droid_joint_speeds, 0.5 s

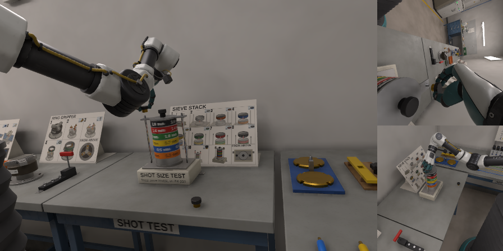R joints 46 40 74 78 -100 -103, 572 -399 299, 55 7 -83, -13 99 0, 22, tips 16 29 124, 24 66 125, 6 66 125, -10 43 56, -22 41 51. Torso joints 446. Base. Camera -421 -513 367, 98 -5 -17, -7 -99 -11

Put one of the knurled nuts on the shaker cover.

[0.03, -0.02, -0.07, 0.01, -0.06, -0.11, 0.92, 0.000, 0.000, 0.000, 0.000, 0.000, 0.000, 0.000, 0.000, 0.000, 0.000, 0.000, 0.000, 0.000, 0.000, 0.000, 0.000, 0.000, 0.000, 0.000]
